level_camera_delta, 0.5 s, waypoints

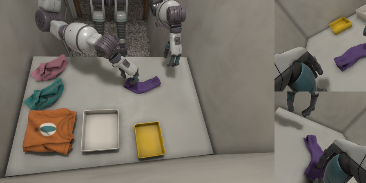R 47 761 441, 3 100 -3, 91 -4 -42, 31, tips 22 32 153, 30 83 154, 6 83 154. L 285 708 556, 0 100 0, -35 0 94, 42, tips 21 -27 153, 30 -89 155, 6 -89 155. Base. Camera 822, 12 90 42, 99 -13 0

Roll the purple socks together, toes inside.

R494521502496498491492t500505500i500497500m500499500 L500500500500500500501t500500500 B500500500
